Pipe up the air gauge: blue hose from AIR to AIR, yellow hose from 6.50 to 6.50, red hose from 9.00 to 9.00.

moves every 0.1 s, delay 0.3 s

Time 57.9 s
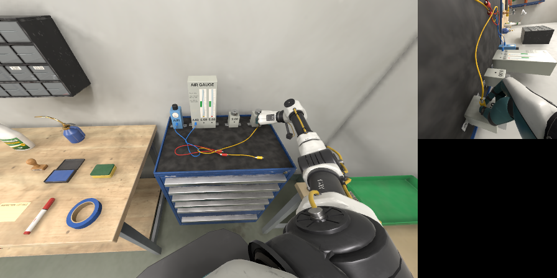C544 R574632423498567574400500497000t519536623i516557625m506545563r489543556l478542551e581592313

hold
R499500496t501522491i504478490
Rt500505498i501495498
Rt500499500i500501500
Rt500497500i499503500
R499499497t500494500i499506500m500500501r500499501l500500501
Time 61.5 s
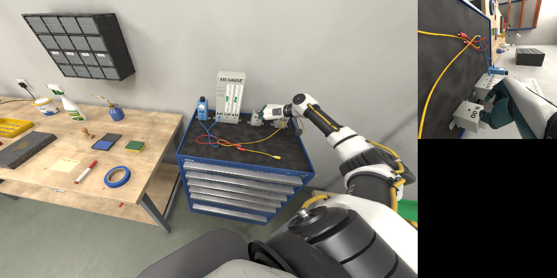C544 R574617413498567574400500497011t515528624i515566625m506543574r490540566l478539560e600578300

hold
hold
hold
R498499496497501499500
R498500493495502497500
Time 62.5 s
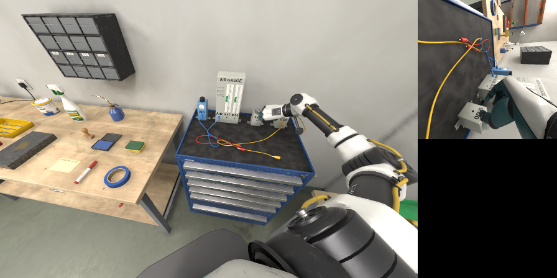C544 R574618410503573568400505500011t515528624i515566625m506543574r490540566l478539560e601577300

R499504479485518488500
R500503479488521486500
R499503479490524486500
R499502479494527487500
R499502480497528487500
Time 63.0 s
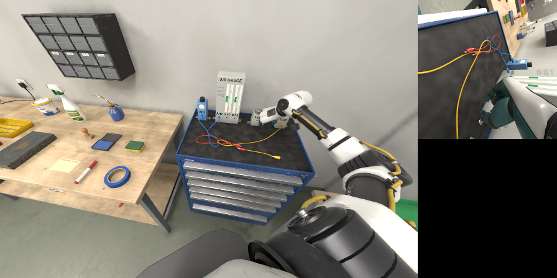C544 R575621400531585542405525520011t515528624i515566625m506543574r490540566l478539560e600580300

R499503480501528488500
R498502481504528489500
R498502481506529490500
R497502482508528491500
R497503483511527492500
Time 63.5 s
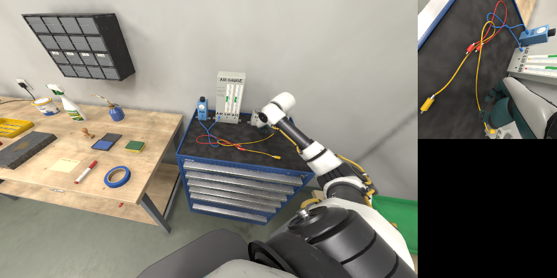C544 R576623389563577514432545558011t515528624i515566625m506543574r490540566l478539560e593594300

R497504482513527492500
R496504482515527493500
R496505482516526493500
R496506482517525494500
R496507482517524495500
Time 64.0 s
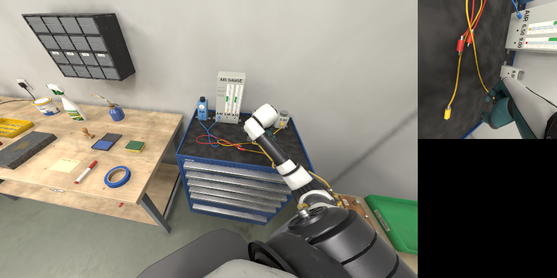C544 R576624380574567493475537589011t515528624i515566625m506543574r490540566l478539560e579612298

R496507483517521496500
R496507485516518496500
R497509487514515496500
R497510489511512497500
R498512493507507499500
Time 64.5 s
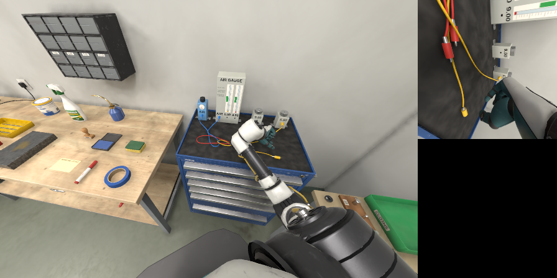C544 R574628371573566482517508598011t515528624i515566625m506543574r490540566l478539560e565624291

R499512497
R499508499
hold
hold
hold
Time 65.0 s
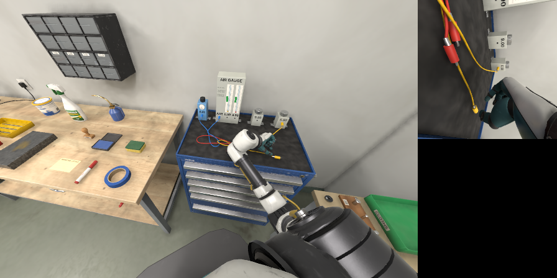C544 R574634367572566480531495595011t515528624i515566625m506543574r490540566l478539560e560629285

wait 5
R500498500
hold
hold
hold
R503500498
R507503497
R511506496
R513508495500499499500
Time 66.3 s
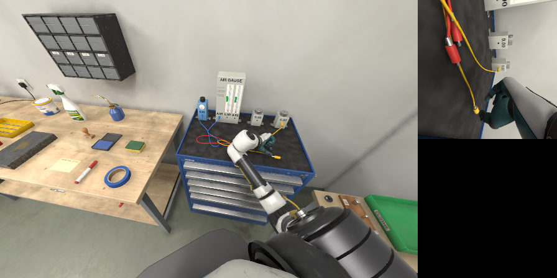C544 R574634367572566480530495595011t515528624i515566625m506543574r490540566l478539560e560629285

R513508495
R511509495500499500500
R508508496
R505507497
R503506498
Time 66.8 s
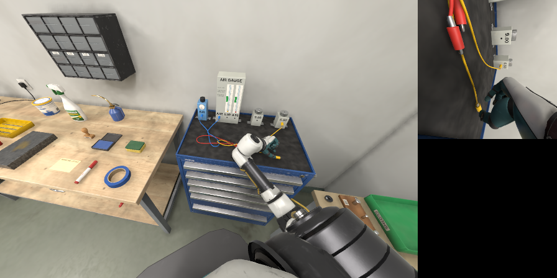C544 R579638366573566481530495595011t515528624i515566625m506543574r490540566l478539560e567627282

R502504499
R501502500
R500501500
hold
hold
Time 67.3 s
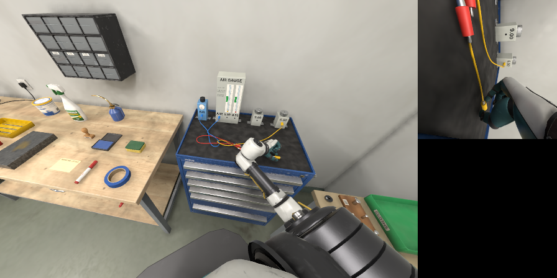C544 R583642365573566481529495595011t515528624i515566625m506543574r490540566l478539560e571626279

R500500499
Rt502500501
Rt502504501i500495500
hold
Rt501506500i500495500
Rt502507499i501495500
Rt502507499i501495500
Rt502502500i500499500
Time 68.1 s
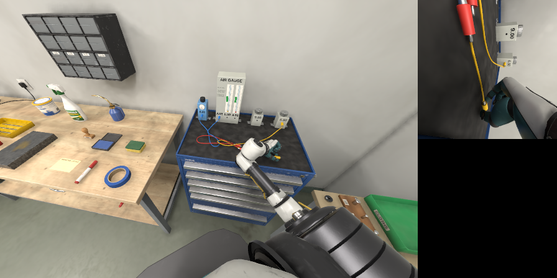C544 R583643365573566481529495595008t513530625i515562625m506543574r490540566l478539560e572626279

Rt502506498i501495498m500500499r500500499l500500499
Rt502510497i501490496m500500497r500500497l501500497
R499501499t503513496i502487496
Ri502488496m500500497r500500497l501501497
R499500499m500500497r500500497l501501497
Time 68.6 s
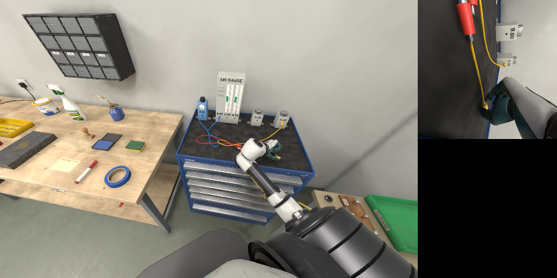C544 R583643365573566481529495595003t513534625i516560626m506543574r490540566l478539560e572626279

Rm500500497
Rm500500497r500500497l500500498
hold
Rm500500497r500501497l500500498
R499501500
Rm500500497r500501498l500501498
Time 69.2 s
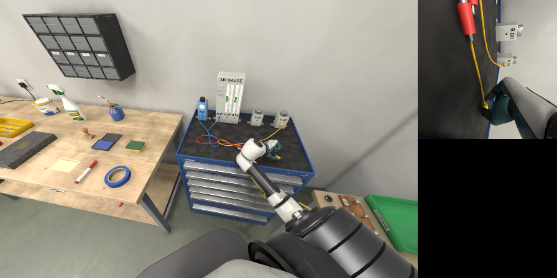C544 R583643365573566482529494595001t513535624i516559625m507544568r490540560l479540554e572626279

hold
R499500499
Rm500501498r499501499l500501499
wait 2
R499493500t503515495i503485494r500501499
R498486500500499500500
R493478505500495499500t502513496i502487496
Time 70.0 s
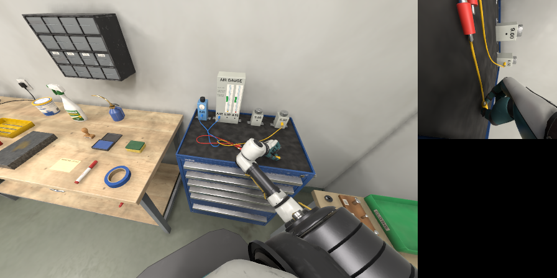C544 R583643365573566482529494595002t513535624i516559625m507545563r490542556l478541551e572626279

R486475510500490499500t501509497i500492497r500501500
R477474517499483500500t501507498i500494498m500500501
R471476522499478500500i501493498r500500501l500500501
R466479526499474500500t502508498
R463481529500472500500t502510497i502490497
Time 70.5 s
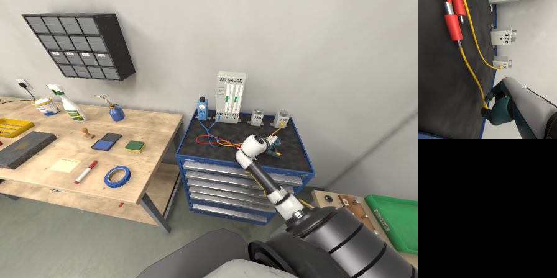C544 R581636367574565486523495597002t514535624i516558625m507545562r490543556l478542551e572625281

R463483530500470500500t502511497i502488496
R463486531499469499500t502513496i502487495r500500499l501500499
R464489531499469499500t502514495i502486494m500500499
R463491531499469500500t502516495i502485494
R464493531499470500500
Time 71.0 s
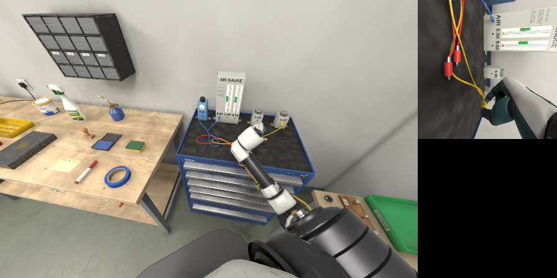C544 R564626382573565519477496597002t514535624i516559626m507545563r490543557l478542552e567626285

R464496532499470500500
R466498531500471501500
R468499530500472501500
R471501529499473500500
R473502527499475500500
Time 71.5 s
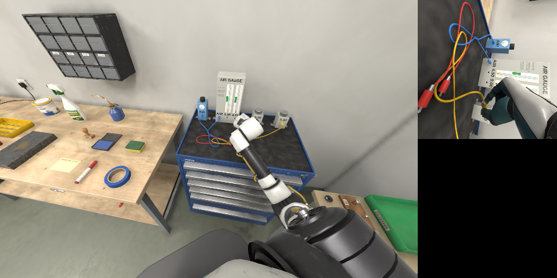C544 R545622399555565553431499572002t513535624i516558625m507545562r490543556l478542551e564624293

R476503524499478500500
R479503521499481500500
R484503517500485501500
R488502514500489501500
R493503511500493500500
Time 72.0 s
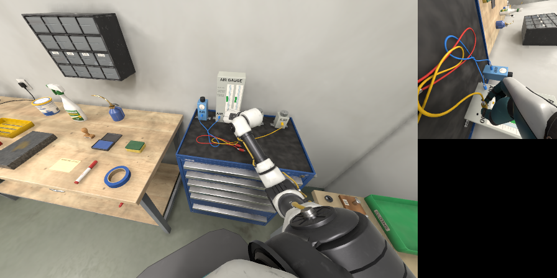C544 R529623415527566570406501535002t513535624i516558625m507545562r490543556l478542551e560619303

R497503508500496500500t503511497i502490497
R499502504t503507498i501494498
Rm500500501r500500501l500500501
Rt502507498
R499499498
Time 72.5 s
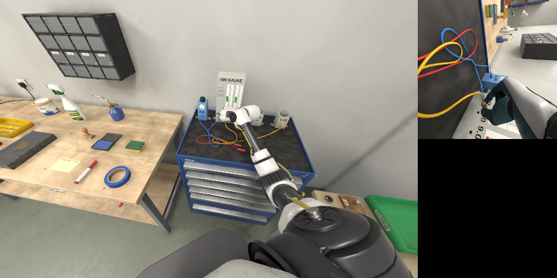C544 R524626422514566574402501518002t513535624i516558625m507545562r490543556l478542551e555615310

hold
hold
hold
R500500500t501509497i501491497m500500501
R500503501t501513496i502488496
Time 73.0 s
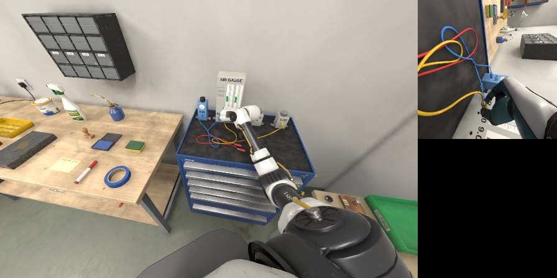C544 R524626423514566574402500518002t514534624i516559625m507545563r490543557l478542552e555615310

R500507503500501500500m499500500
R501510505i502487496m500500499r500501499
R501510507499501500500
R501508508
R501504507
R501502506
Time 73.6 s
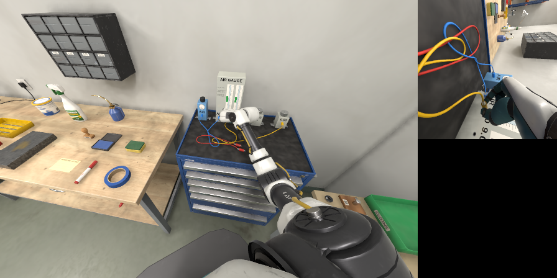C544 R524630425514566574402500519002t513535624i516558625m506545564r490543557l478542552e553615311

R501499506
R501498505
R500498504
R500498503
R500498502
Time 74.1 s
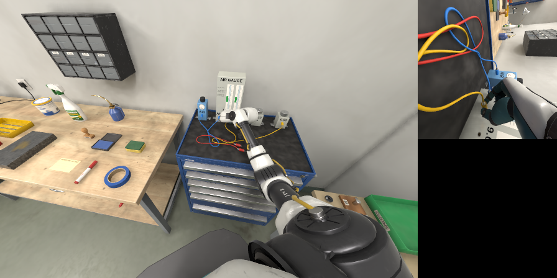C544 R525633429515567573402500519002t513535624i516558625m507545563r490543556l478542552e551613313

R500498502
R500498502
R500497502
R501498502
R501498502t502515496i502486495l500500499
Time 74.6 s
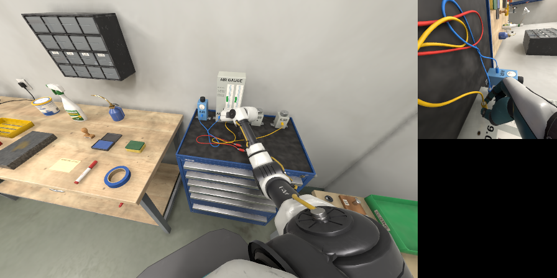C544 R525633431515567573402500519002t513535624i516558625m507545563r490543556l478542552e549611315

Rt503517494i503484493
R500498501t503520493i504481492
Rt503523491i504479491
Rt503525489i503476489
Rt503528488i502474487
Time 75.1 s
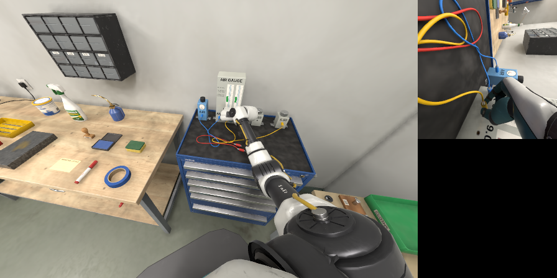C544 R526633433514567573402500519001t514535624i516558625m507545563r490543556l478542551e549610317

Rt504527488
hold
hold
R500498502t505531485i505470483
R500498503t505532484i505468482
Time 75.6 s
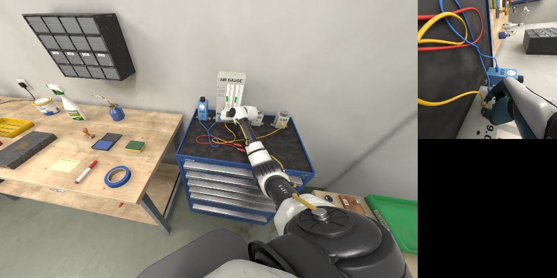C544 R526633433514567573402500519000t514536624i517558625m507545563r490543556l478542551e548610317

R500498504501499500500t505533484
R501498505i506469483
R502498506500499500500
R502497507500498500500
R502498507
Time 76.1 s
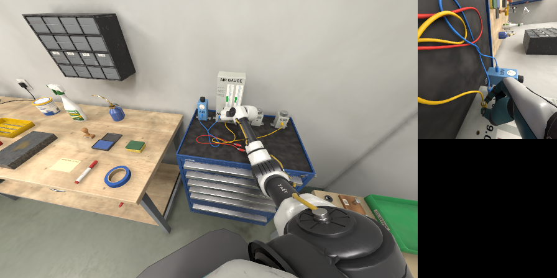C544 R526633433514567573402500519000t514536624i516557625m507545563r490543556l478542551e548609318

R502498508
R502498509501499499500
R502498510
R503499511501499500500
R502499509501499500500
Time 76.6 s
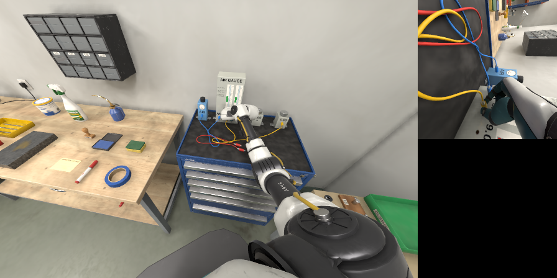C544 R526633435512567573401500516000t515536624i517557625m507545563r490543556l478542551e548608320

hold
hold
R502499506
R501499504501502500500
R500499502501503500500
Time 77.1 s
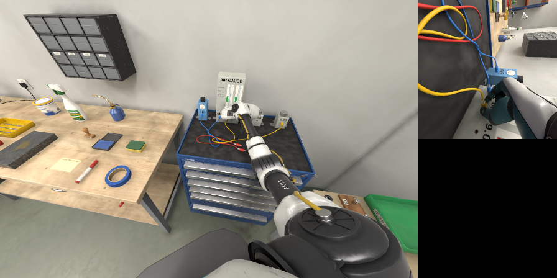C544 R526633436510567573401500514000t516536624i517557625m507545563r490543556l478542551e548606322

R499499500501503499500
R499499498501503499500
R499499497
R499498497500502500500t505533483
R499498497
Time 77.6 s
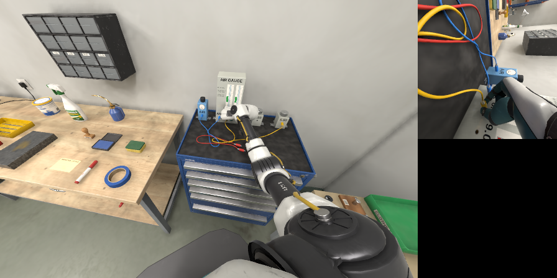C544 R526633435513567573402500517000t515536624i516557625m507545563r490543556l478542551e548608319

Rt505527488i505475488m500500499
R499498497t504519493i503483493m500501499r499500499l500501499
R499498497t503516495i502486495l500501500
Rt504518494i503484494
Rt503515495i502486495
R499498498t501505498i501495498
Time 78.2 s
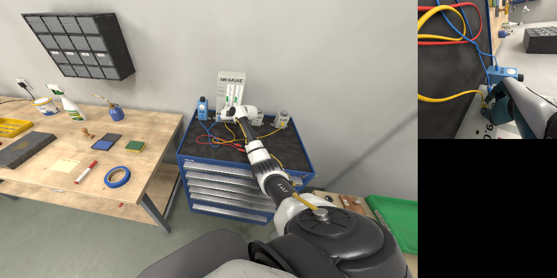C544 R526633434515567573402500520001t514535624i516558625m507545562r490543555l478542550e548609317

R499498499t500499500i500501500
Rt500497500i500503500
Rt501496500i500505500
Rt501494500i499507500m500501503r501498503l500500502
Rt501496500i499504500m500499504r501498506l501498503
Rm500498506r500499504l501497506
Rm499498508r500499507l501499503
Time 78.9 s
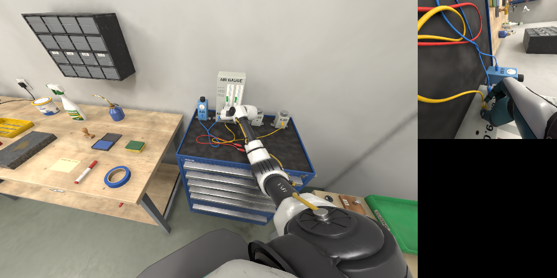C544 R526633434515567573402500520007t514532624i516561625m507546562r489543555l477542550e547609318

R500498498l501499505
Rm499501503l501499503
R500497498t500501500m500500502r500500502
R500497498m500500502l500500501
Rl500500501
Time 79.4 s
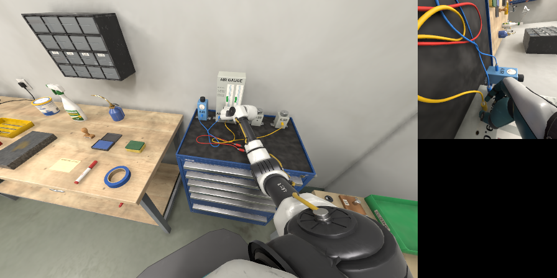C544 R526633434515567573402500520012t515528624i515566625m506543571r490540564l478540556e547609317

hold
R499494497m500500501
R499487495
R499481492501502500500
R498479488501505500500
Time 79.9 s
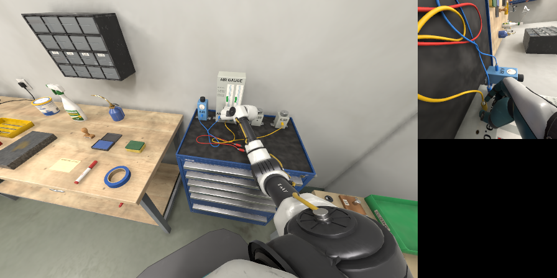C544 R526633434515567573402500520011t515529624i515566625m506544574r490540566l479539559e548609317

R498481483500510500500
R498485480500515501500
R499489477500520502500
R499493474500524502500
R499495473500526501500
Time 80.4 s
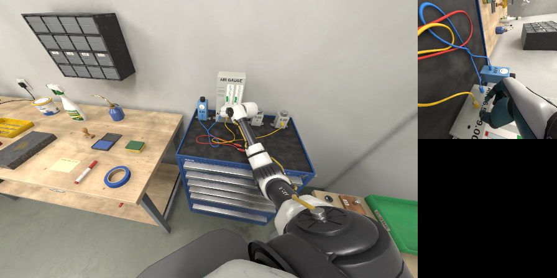C544 R526625429522567571404500529011t515529624i515566625m506543574r490540566l479539559e549612314

R500496472500527501500
R501497472500528501500
R501499472500530501500
R501500472500530501500
R501501471500531502500
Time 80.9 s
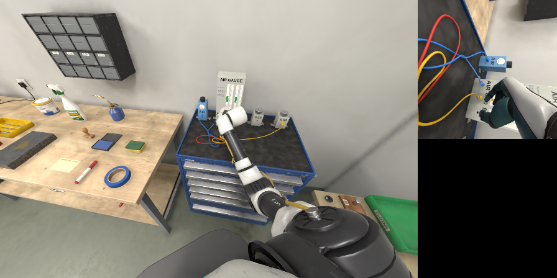C544 R527622415547568556426496567011t515529624i515566625m506543574r490540566l479539559e542622305

R502502470500533502500
R502503469500534501500
R503504470500533501500
R503506470500533501500
R503506472499531501500
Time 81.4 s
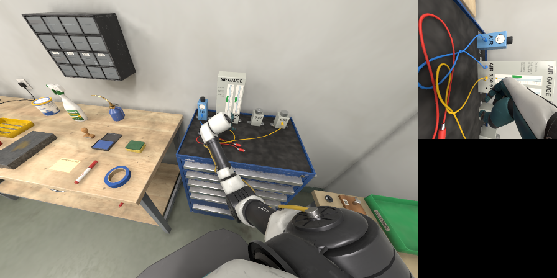C544 R529624400567570524472494596011t515529624i515566625m506543574r490540566l479539559e526626299

R503506474499529501500
R503507478499524501500
R502510482500519501500
R501512488500513501500
R501513493499507500500
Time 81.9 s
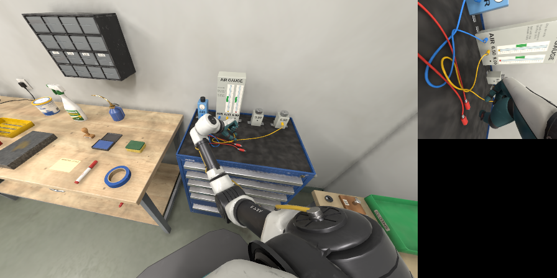C544 R532627385568572487525494597011t515529624i515566625m506543574r490540566l479539559e517624299

R500510497
hold
hold
hold
hold
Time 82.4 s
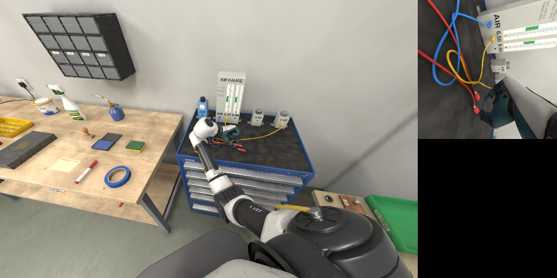C544 R532634380564573476540494591011t515529624i515566625m506543574r490540566l479539559e516624299

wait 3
R506498496t500493500i500506500
R513498493
R520499490t500495500
R524501489500499501500
R525504488
R524507489
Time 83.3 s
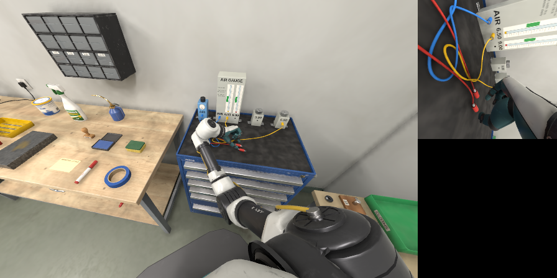C544 R536634379564573476540495591019t515523624i515571625m506544574r490540566l479539559e518625298

R517510491
R512511494
R506511496
R503509497
R501507498
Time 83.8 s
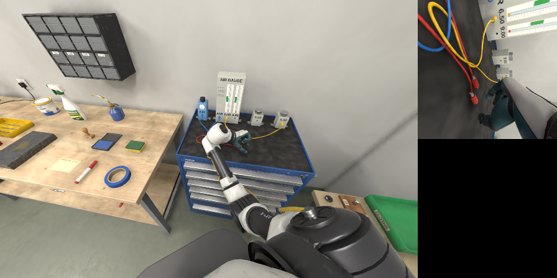C544 R546638374564573477539495592020t515522624i515571625m506544574r490540566l479539559e529629293

R500505499
R498501500
R495499501
R493499501
R493499501
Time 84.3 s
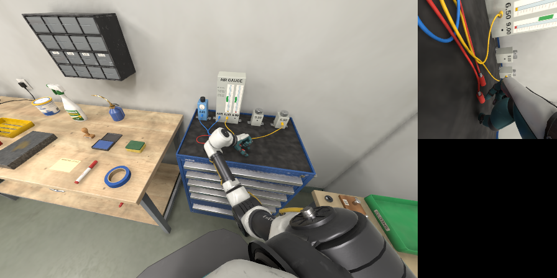C544 R548642374564573477539495592020t514522624i515571625m506544574r490540566l479539559e531631291

R494498501t502500500
R493498502
R492498502
R490499503
R490499503t502499500
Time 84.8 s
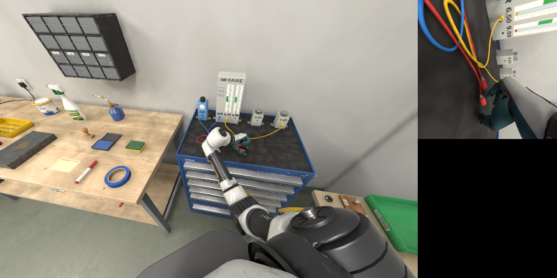C544 R545642375564573477539495592020t514522624i515571625m506544574r490540566l479539559e529630292

R490499503
R492499502
R494498501
hold
R499499499t503500500
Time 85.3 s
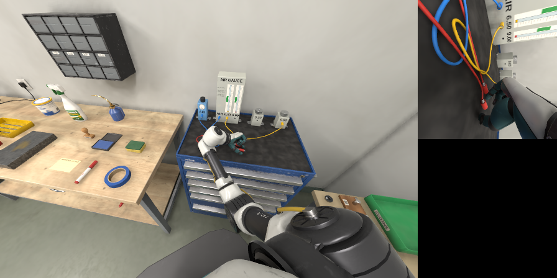C544 R541642377564573477539495592021t514522624i515571625m506544574r490540566l479539559e525629293

Rt503500501
hold
hold
hold
Rt503500500
hold
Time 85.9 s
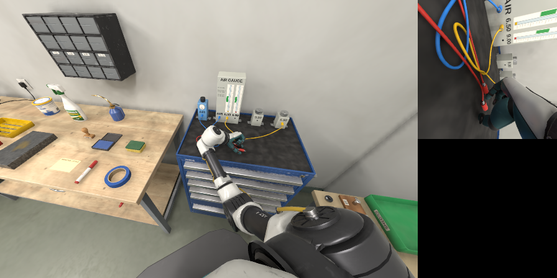C544 R540642377564573477539495592021t515522625i515571625m506544574r490540566l479539559e523628294

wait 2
R500500499501499500500
hold
R500501498
R501502498500500499500
Rt503501499
hold
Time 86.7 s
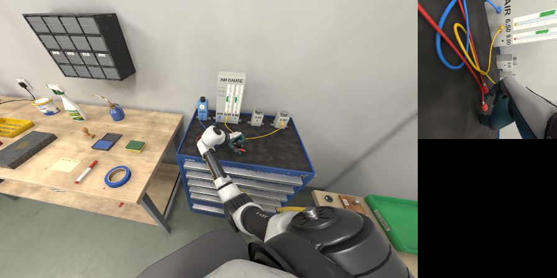C544 R540642377564574478538495592021t515522625i515571625m506544574r490540566l479539559e524629294

R501502499
Rt504501500
hold
Rt503504500i500496500
Rt501504501
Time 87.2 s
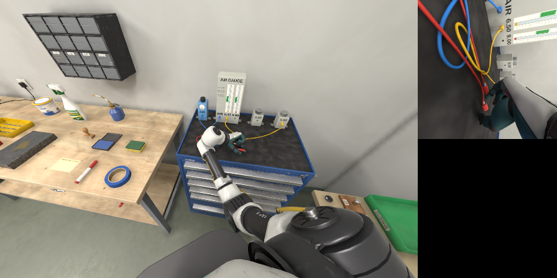C544 R540642378564573477539494592021t514521624i515571625m506544574r490540566l479539559e524629294

R500501498i500496500
Rt501504500i500496500
R501500498t502506500i500496500
Ri500495500
Rt502505500i500495500
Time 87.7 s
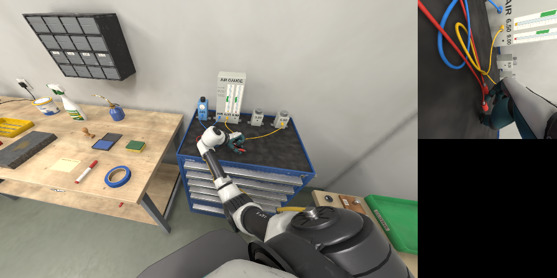C544 R540642377564573477539494592017t513524625i515568625m506543574r490540566l479539559e524629294

Rt502506500i500495500
Ri501495500
Rt503506500i501495500
Rt503506500i501495500
Rt502506500i501494500
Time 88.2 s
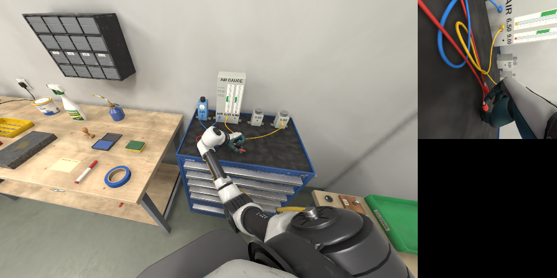C544 R540643377564573477539495592008t512529625i515561626m506543574r490540566l479539559e524629293

Rt502503499i500496499
Rt502508498i501492497m500500499r500500499l500500499
Rt503512496i502488495m500500497r500500497l501500497
Rt503513496i502487495
R499500499t503515495i502487495m500500497r500500497l501501497
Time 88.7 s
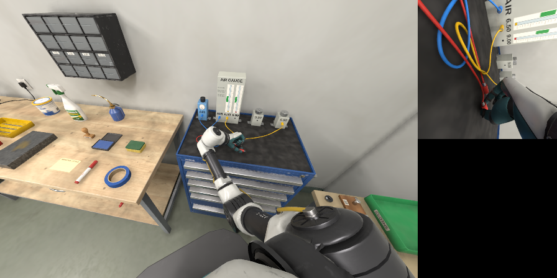C544 R540642377565573478538494592003t513533625i516558626m506544574r490540566l479539559e524629293

R499501499t503514496m500500497r500500497l500500498
Rm500500497l500500498
Rm500500497r500500497l500500498
hold
Rm500500497r500501497l500501498
